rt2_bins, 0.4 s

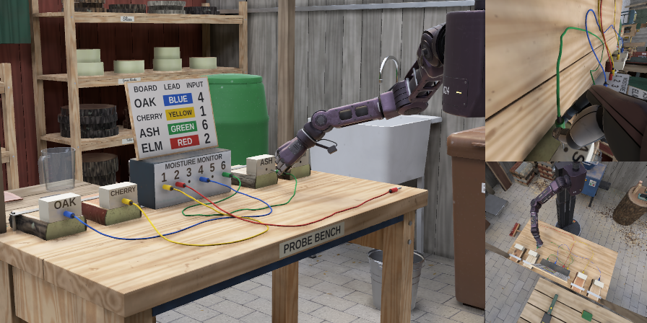R 374 -603 58, 27 -65 -71, 76 60 -26, 3, tips 15 28 104, 13 49 106, 6 38 53, -9 36 47, -18 35 42. Base. Camera 792 1395 478, -14 -97 -19, -99 15 0

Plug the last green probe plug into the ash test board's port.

0 128 127 128 128 128 129 255 127 128 128 128 128 128 128 128 128 128 128 128 128 128 128 128 128 128
